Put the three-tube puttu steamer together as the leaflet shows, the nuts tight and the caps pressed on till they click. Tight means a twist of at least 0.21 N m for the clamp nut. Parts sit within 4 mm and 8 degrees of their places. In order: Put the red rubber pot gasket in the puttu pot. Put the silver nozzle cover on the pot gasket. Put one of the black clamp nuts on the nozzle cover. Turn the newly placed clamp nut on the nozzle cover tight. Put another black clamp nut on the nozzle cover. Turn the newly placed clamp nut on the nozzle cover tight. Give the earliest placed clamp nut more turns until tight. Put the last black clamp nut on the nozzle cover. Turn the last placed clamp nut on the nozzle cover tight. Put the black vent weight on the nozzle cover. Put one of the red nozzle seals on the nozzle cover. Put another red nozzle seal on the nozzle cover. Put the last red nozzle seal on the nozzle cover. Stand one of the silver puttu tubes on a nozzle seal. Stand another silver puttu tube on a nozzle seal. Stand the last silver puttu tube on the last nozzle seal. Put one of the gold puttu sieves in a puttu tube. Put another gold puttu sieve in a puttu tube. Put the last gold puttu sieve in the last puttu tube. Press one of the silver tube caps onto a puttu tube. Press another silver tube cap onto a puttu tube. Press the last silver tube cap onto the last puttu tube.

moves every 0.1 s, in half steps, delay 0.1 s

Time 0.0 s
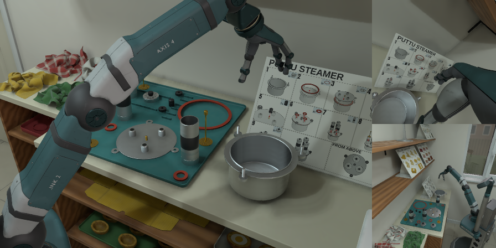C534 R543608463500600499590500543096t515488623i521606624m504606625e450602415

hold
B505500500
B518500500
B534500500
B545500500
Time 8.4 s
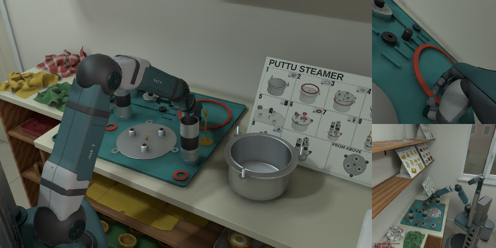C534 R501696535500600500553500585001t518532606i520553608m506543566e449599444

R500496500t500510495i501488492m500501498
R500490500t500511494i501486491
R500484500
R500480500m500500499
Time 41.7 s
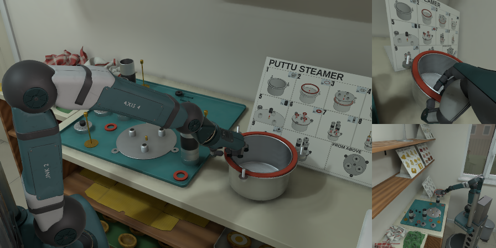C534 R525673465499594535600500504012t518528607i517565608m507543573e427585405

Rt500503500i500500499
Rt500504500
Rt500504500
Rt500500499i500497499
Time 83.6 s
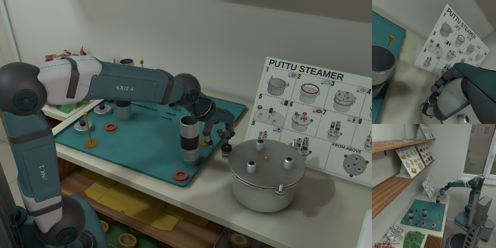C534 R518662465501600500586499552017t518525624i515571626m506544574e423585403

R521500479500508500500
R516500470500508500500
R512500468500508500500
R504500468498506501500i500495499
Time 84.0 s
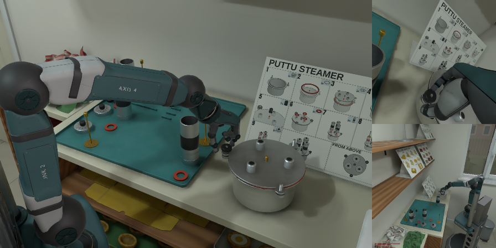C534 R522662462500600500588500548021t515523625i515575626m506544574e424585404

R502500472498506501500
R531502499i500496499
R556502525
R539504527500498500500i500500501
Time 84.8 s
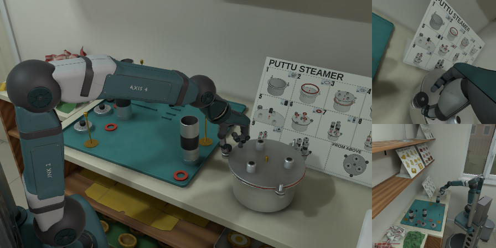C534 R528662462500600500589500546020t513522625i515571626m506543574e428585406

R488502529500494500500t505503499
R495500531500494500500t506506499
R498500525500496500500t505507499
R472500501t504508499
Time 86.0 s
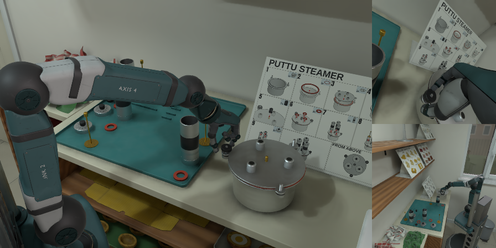C534 R522662462500600500588500548021t515523625i515574626m506544574e424585404

R503500473500506500500i500495499
R530502498i500495499
R556502525i500498500
R539504527498498501500i500501500
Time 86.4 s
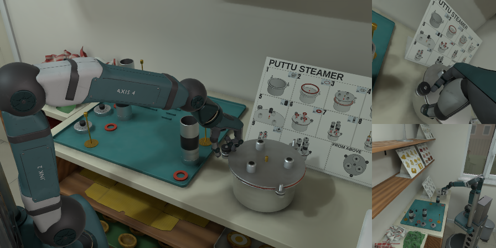C534 R524662458500600500590500544019t515523625i515570625m506543574e424585404

R500502516500496500500
R477496513502494499500
R477498520502494499500
R484500527500492500500t505500499
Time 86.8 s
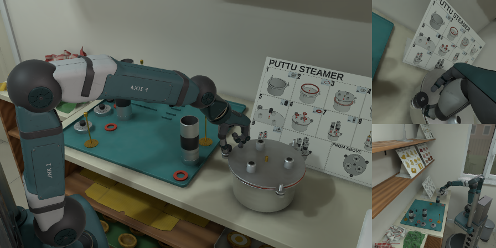C534 R527662462500600500589500546020t512523625i515571625m506544574e429585406

R490500531500494500500t506502499
R498500531500494500500t507505499
R498502525500496500500
R472500501t503508499
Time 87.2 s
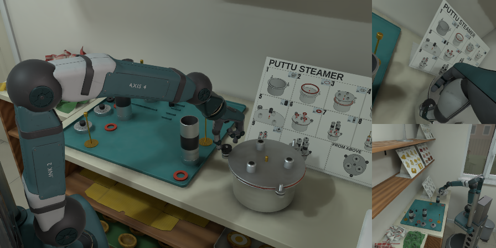C534 R525662468500600500586500551025t516518624i515571625m506544574e429585407

R445498477
R459498472t498501500
R500500482500504500500t497498501
R523502487498506501500
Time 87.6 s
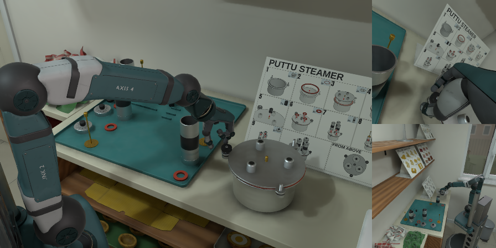C534 R518662465500600500586499552018t518525624i515571625m506544574e423585403

R523500480500506500500
R517500471500508500500
R511500467500508500500
R504502468498508501500i499496500
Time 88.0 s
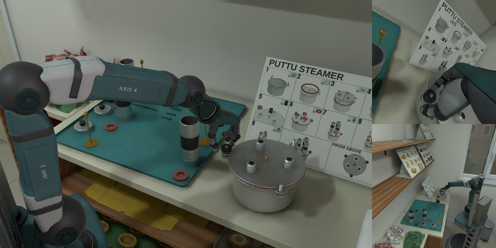C534 R522662463500600500587500549021t516522624i516574625m506544574e424585404

R499502472i499495500
R513500491500504500500i500495500
R528500507i500498500
R526502509500500500500i500501500
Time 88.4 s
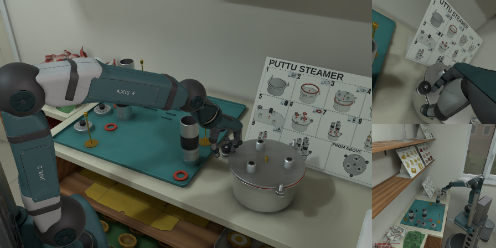C534 R523662457500600500590500544019t516522625i515570626m506543574e423585403

hold
hold
hold
hold
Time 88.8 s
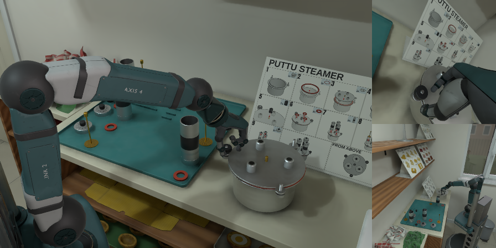C534 R526663459500600500590500544020t516522625i515571626m506544574e426585405

hold
R516500510
R531500518
R517502517500498500500
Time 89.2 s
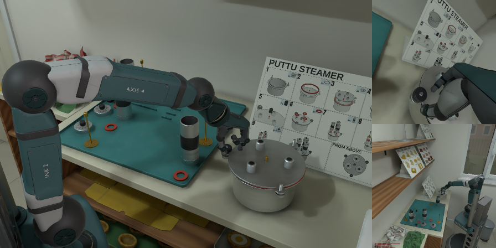C534 R528663460500600500590500544020t516522625i515571626m506544574e427585405

R489500512500496500500
R475496514500494500500
R479498521500494500500
R484500527500494500500
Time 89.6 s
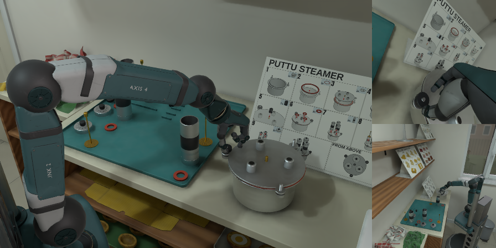C534 R527663463500600500588500547021t512521624i515571626m506544574e429585406

R490500531500494500500t505503500
R498502531500494500500t506505500
R500502527500494500500t505508499
R472500501t503509499
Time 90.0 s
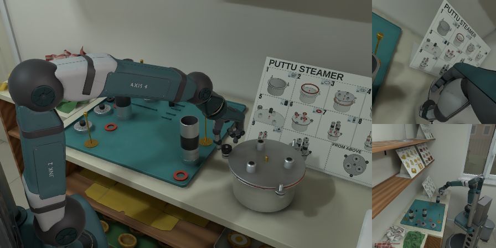C534 R525663468500600499586501551025t516517625i515571626m506544574e429585407

R445498477t501509499
R461496471502502499500t499502500
R501498483500504500500t498498500
R523502487498506501500t498497500
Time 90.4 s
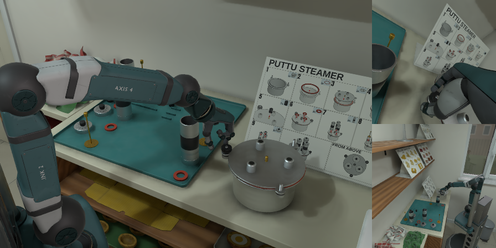C534 R518662465501600500586499551017t517525624i515572626m506544574e423585403

R523502480500508500500
R515500471500508500500t499499500
R512502468500508500500i500497499
R504502468498508501500
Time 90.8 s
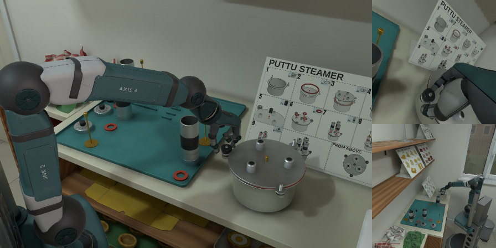C534 R522662462500600500588500548021t516523624i515574626m506544574e424585404

R503500473i500495499
R531500499
R558502524i500498500
R539504527500498500500i500501500
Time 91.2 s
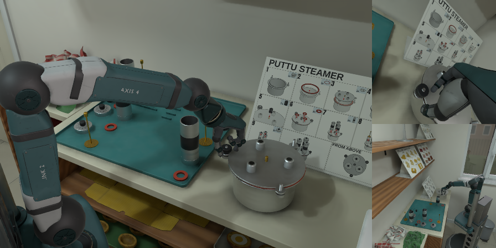C534 R524662458500600500590500545019t515523624i515570625m506543574e425585404

R499500517502496499500
R475496514502496499500
R477498520500494500500
R486502526500492500500t504501500
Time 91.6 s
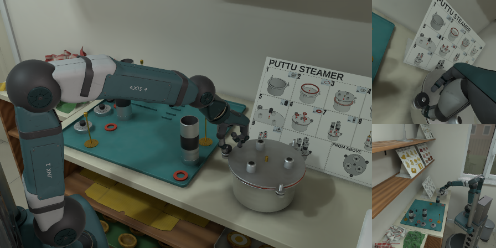C534 R527663463500600500588500547021t512521624i515571625m506544574e429585406

R490502531500494500500
R496502532500494500500t506505500
R498502525500496500500t506508500
R473500500t504509499
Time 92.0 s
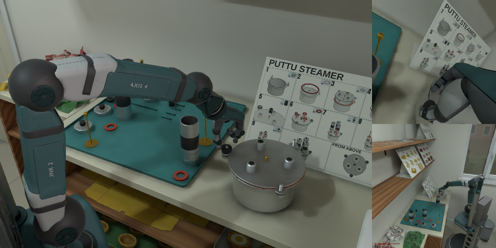C534 R525663468500600499586501551025t516517625i515571625m506544574e429585407

R446498475t501508499
R461498473t498502500
R498500483500504500500t497498500
R523502487500506500500
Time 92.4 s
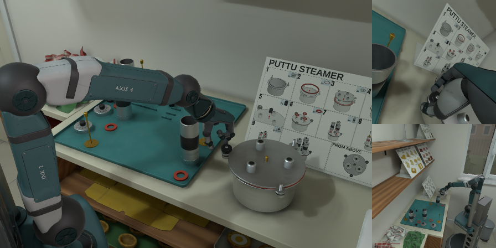C534 R518662465500600500586500551017t517525624i515571625m506544574e423585403

R523500480500506500500
R517500471500508500500t499499500
R512500468498508501500i499498500
R502500466500506500500i500496500
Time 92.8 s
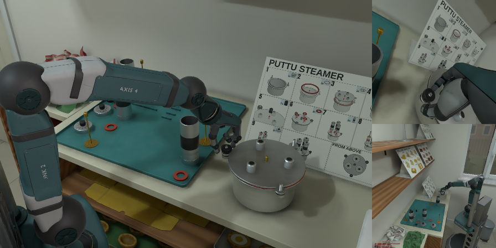C534 R522663461500600500588500547020t515523624i515574625m506544574e424585404

R499500472500506500500
R513500491
R529502509
R525502510i499500500
